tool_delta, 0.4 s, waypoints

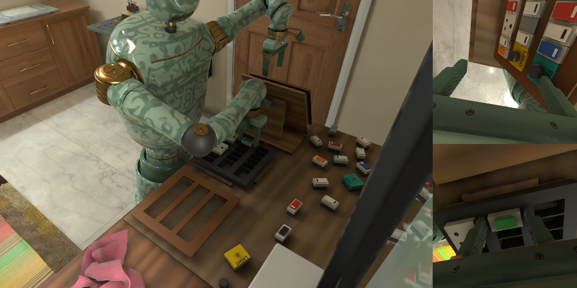R 114 683 845, 0 100 -1, 80 0 -60, 57. L 214 490 1046, 0 100 0, -59 0 -80, 110. Base. Camera 740, -1 64 77, 100 1 0

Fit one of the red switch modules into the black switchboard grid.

R500500492500500500499 L500500500
